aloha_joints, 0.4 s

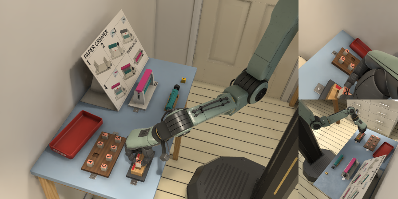R joints -67 13 88 -30 -79 56, 382 473 68, 0 0 -100, 98 19 0, 6, tips 19 38 148, 21 71 150, 8 54 76, -14 51 67. Torso joints 744. Camera 49 1020 992, 34 -63 -69, -87 -50 3
[-1.163, 0.219, 1.541, -0.527, -1.384, 0.972, 0.05, 0.019, 0.038, 0.148, 0.021, 0.071, 0.150, 0.008, 0.054, 0.076, -0.014, 0.051, 0.067, 0.744]

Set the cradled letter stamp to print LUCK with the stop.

[-1.166, 0.217, 1.541, -0.529, -1.384, 0.976, 0.00, 0.021, 0.051, 0.144, 0.023, 0.058, 0.146, 0.008, 0.054, 0.076, -0.014, 0.052, 0.067, 0.744]
